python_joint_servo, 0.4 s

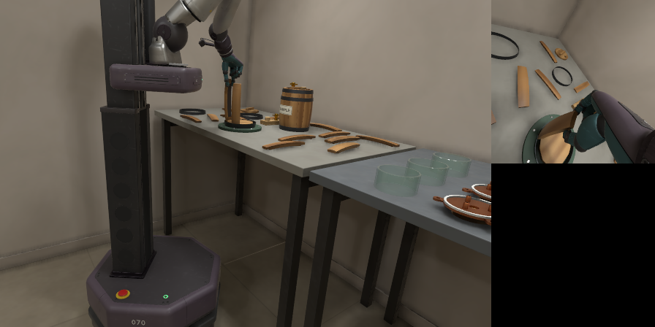R joints 9 46 80 136 69 -41 -95, 250 329 996, 5 0 -100, 47 88 2, 14, tips 15 25 124, 15 65 125, 7 45 63, -10 43 56, -22 42 51. Torso joints 747. Base. Camera 331 -1135 1073, 1 96 -29, 100 1 6
arm.servo_j([0.164, 0.806, 1.399, 2.370, 1.204, -0.723, -1.660])
arm.gripper.move(0.014)
arm.move_thumb(0.015, 0.025, 0.124)
arm.move_index(0.015, 0.065, 0.125)
arm.move_middle(0.007, 0.045, 0.063)
arm.move_ring(-0.010, 0.043, 0.056)
arm.move_little(-0.022, 0.042, 0.051)
torso.move(0.747)
base.move(0.000, 0.000, 0.000)

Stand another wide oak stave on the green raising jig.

arm.servo_j([0.145, 0.843, 1.353, 2.368, 1.140, -0.718, -1.652])
arm.gripper.move(0.000)
arm.move_thumb(0.018, 0.047, 0.118)
arm.move_index(0.018, 0.044, 0.118)
arm.move_little(-0.022, 0.042, 0.050)
